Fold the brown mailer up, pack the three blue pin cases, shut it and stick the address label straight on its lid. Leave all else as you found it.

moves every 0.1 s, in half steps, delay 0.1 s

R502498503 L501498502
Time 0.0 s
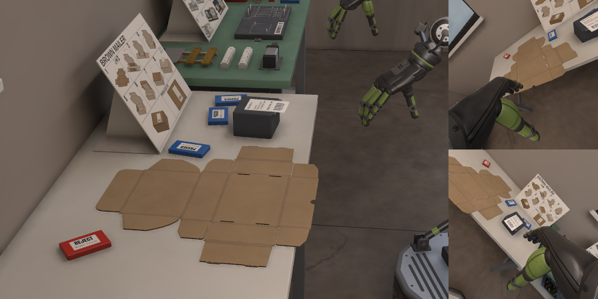C527 R583667741500600500400500491096t515488623i521606624m504606625r487607622l472604602e624601818 L585681632500600500600500509096t515512623i521394624m504394625r487393622l472396602e664677608

R481508515 L482502516
R448526534500498497500 L451512538500502497500
R423538548501498494500 L430518553501504494500
R417540553501498494500 L423518558499504496500
R420538550499498496500e480538523 L425518557500504497500
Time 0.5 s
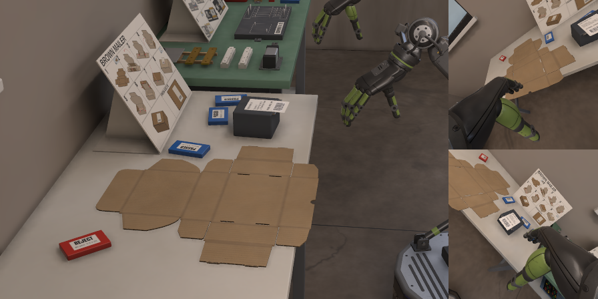C527 R571673748503600500401503490096t515488623i521606624m504606625r487607622l472604602e620607822 L574684640503600500600497507096t515512623i521394624m504394625r487393622l472396602e653680613

R424538550500498497500e482536516 L428518554500504497500
R426536548500498497500e480538513 L430518553500504497500
R424538550500498497500e477542510 L428518554500504497500
R422536549500498497500e477540506 L427516555500504497500
R420538550500498497500e474542500 L425518557500504497500
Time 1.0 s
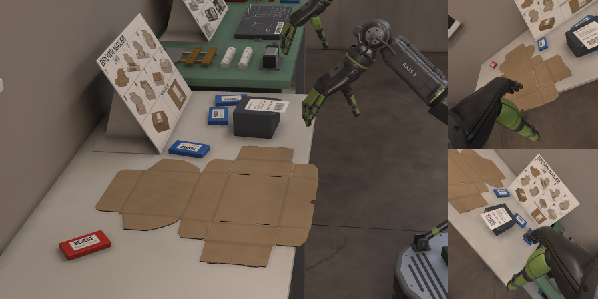C527 R549684761507600501401507488096t515488623i521606624m504606625r487607622l472604602e615618827 L554690655507600500600493503096t515512623i521394624m504394625r487393622l472396602e633681627

R422538549500496497500e475542494 L427518555500504497500
R424538550500496497500 L428518554500504497500
R423536548500498497500 L428518554500504497500
R425536547500498497500 L428518554502504499500
R446526535502498499500 L448514541502502499500
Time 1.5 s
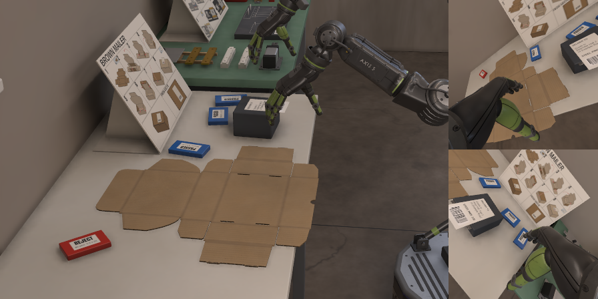C527 R527694775512599501402512485096t515488623i521606624m504606625r487607622l472604602e608630825 L534695671512599500599488499096t515512623i521394624m504394625r487393622l472396602e618677644

R477510516 L480504516
L500498500
hold
hold
hold
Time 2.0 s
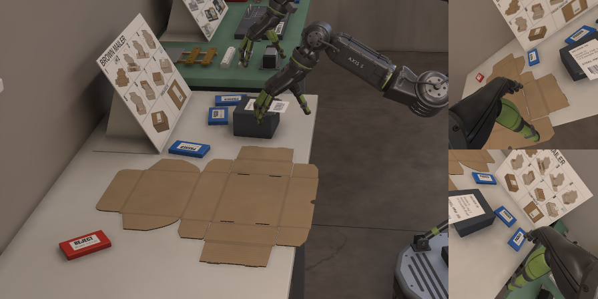C527 R522697778512599502402512484096t515488623i521606624m504606625r487607622l472604602e605635823 L529697674512599500599488498096t515512623i521394624m504394625r487393622l472396602e613675651

hold
B501504499
B502512497
B504520495
B505527493
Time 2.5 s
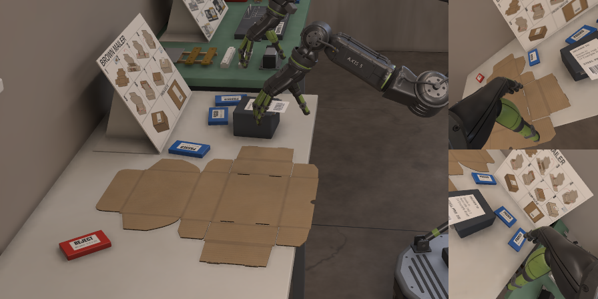C527 R522697777512599501402512485096t515488623i521606624m504606625r487607622l472604602e605635821 L528696673512599499599488498096t515512623i521394624m504394625r487393622l472396602e613675649

B507534491
B508541489
B510546487
B511551486
B512556485
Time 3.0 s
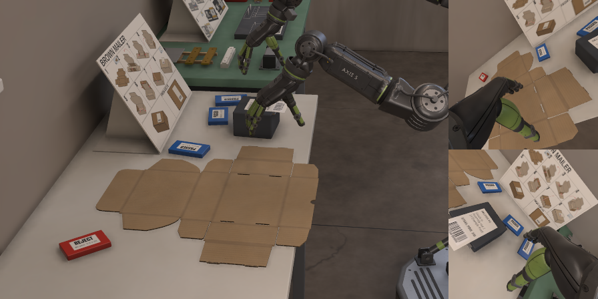C527 R521697761512599501401512489096t515488623i521606624m504606625r487607622l472604602e605635804 L523697657512599499599488494096t515512623i521394624m504394625r487393622l472396602e607675632

B512561484
B513563483
B514567482
B514568482
B514569482
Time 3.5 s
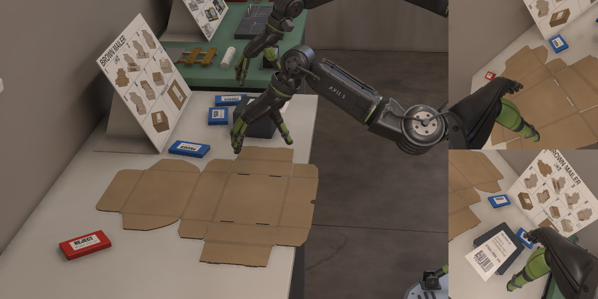C527 R518697740512599501401512495096t515488623i521606624m504606625r487607622l472604602e605635776 L515697636512599499599488488096t515512623i521394624m504394625r487393622l472396602e596675603

B514568482
B514567482
B514566482
B512561484
B512558485
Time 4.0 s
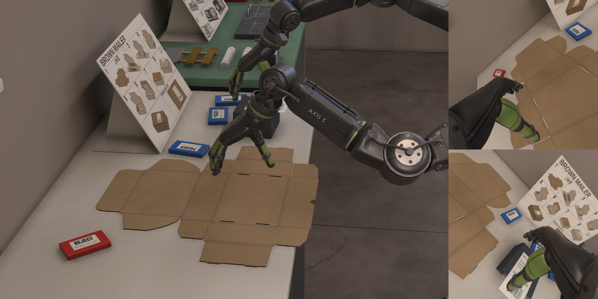C527 R513697711512599500401512502096t515488623i521606624m504606625r487607622l472604602e603635744 L501697608512599498597488481096t515512623i521394624m504394625r487393622l472396602e582675573

B511554485
B510550486
B509544488
B508537490
B506530492
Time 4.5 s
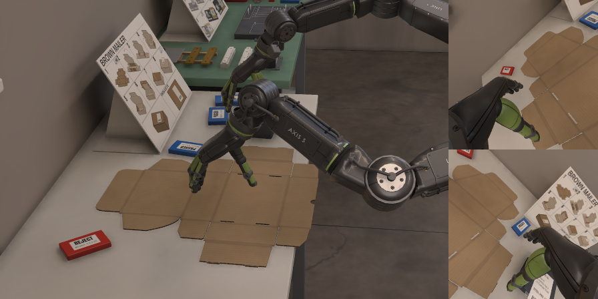C527 R508697692512599499401512507096t515488623i521606624m504606625r487607622l472604602e600635719 L491697590512599497596488476096t515512623i521394624m504394625r487393622l472396602e569675549

B504523494
B503517496
B502509498
hold
hold
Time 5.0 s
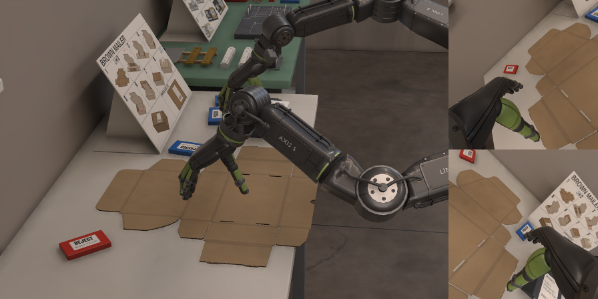C527 R506697686512599499401512509096t515488623i521606624m504606625r487607622l472604602e598635709 L488697583512599497596488474096t515512623i521394624m504394625r487393622l472396602e564675540

hold
hold
hold
R502542496 L497544500
R502588499500502500500 L494590502500502500500
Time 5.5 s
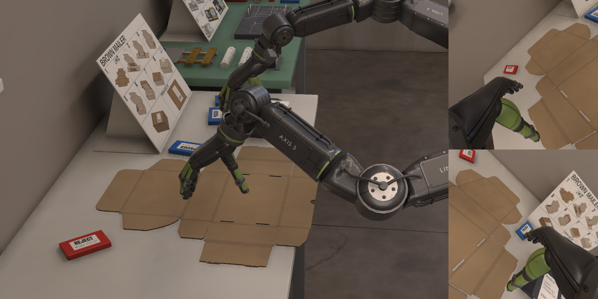C527 R506698686512599499401512509096t515488623i521606624m504606625r487607622l472604602e598635709 L488697584512599497596488474096t515512623i521394624m504394625r487393622l472396602e564675540

R502608499 L490610503
R500596497e480542488 L490598503501502502500
R503560498e487526490 L497560502
L502516499
hold
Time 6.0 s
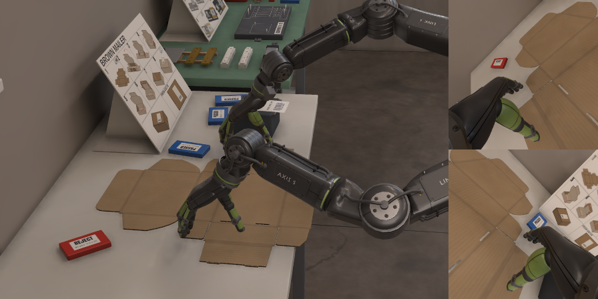C527 R506720686513599498401513510096t515488623i521606624m504606625r487607622l472604602e594645708 L486721585512599497595487472096t515512623i521394624m504394625r487393622l472396602e567686541

hold
L503498500
hold
hold
hold
R504496499
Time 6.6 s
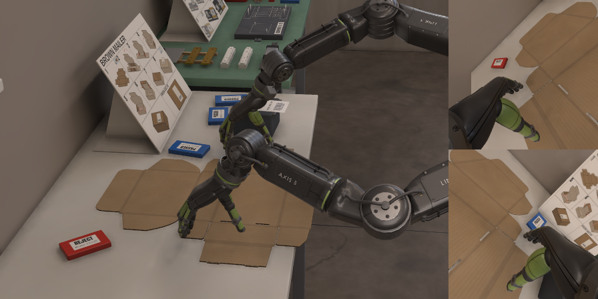C527 R506720686512599498401512510096t515488623i521606624m504606625r487607622l472604602e594645709 L486721585512599497595488472096t515512623i521394624m504394625r487393622l472396602e567686541

hold
hold
hold
R508514497 L505512496
R511528494 L508528494
R509528495 L508528494
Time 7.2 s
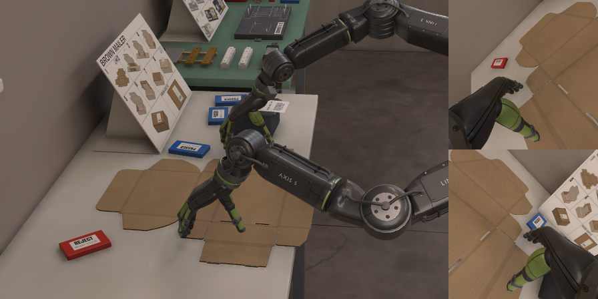C527 R507721686512599498401512510096t515488623i521606624m504606625r487607622l472604602e595646709 L486722585512599497595488472096t515512623i521394624m504394625r487393622l472396602e568686541

R505520496 L505522496
R505518496 L504518499
R504518499 L504518499
R506516501502500499500 L503510500
hold
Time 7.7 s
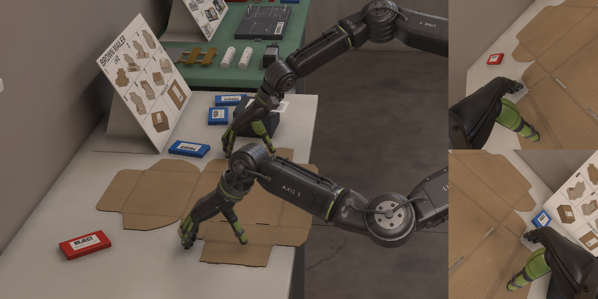C527 R508727685511599499401511510096t515488623i521606624m504606625r487607622l472604602e594648709 L487728584512599497595488472096t515512623i521394624m504394625r487393622l472396602e569690540

hold
R512508493m500501501 L511504504
R522504485 L521502507
R525502480e506502508 L527502509
R527498476e507504509 L531500506m501502501
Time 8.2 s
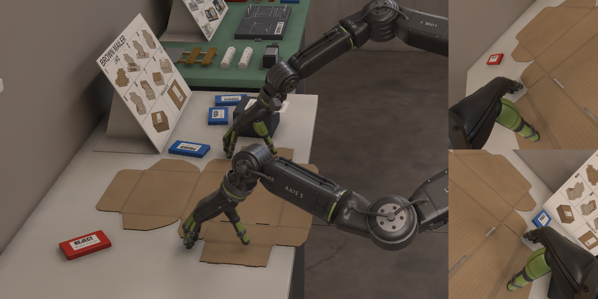C527 R509727684510599499401510510096t515488623i521606624m502610624r487607622l472604602e595647709 L489728585511599497595489472096t515512623i521394624m503392625r487393622l472396602e570691539

R533498474m502496502 L536500494
R539498472m502496501 L542500479498498497500m501503501
R542500472m501496501 L545502470
R542500472m501496501 L546502468m500504501
R542500472499498498500m500496501 L545502470
